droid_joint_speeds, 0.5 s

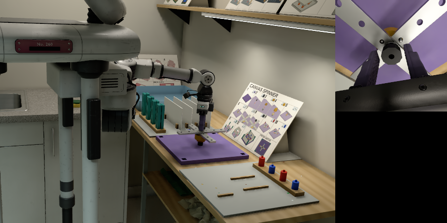R joints -70 107 98 89 73 83 -158, 743 244 111, 0 0 -100, 62 78 0, 42. Torso joints 687. Base. Camera -192 -1187 644, 45 85 -27, 89 -45 6

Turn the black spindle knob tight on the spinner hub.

[-0.01, -0.05, -0.05, 0.01, 0.05, 0.04, 0.75, 1.00, 0.000, 0.000, 0.000, 0.000]
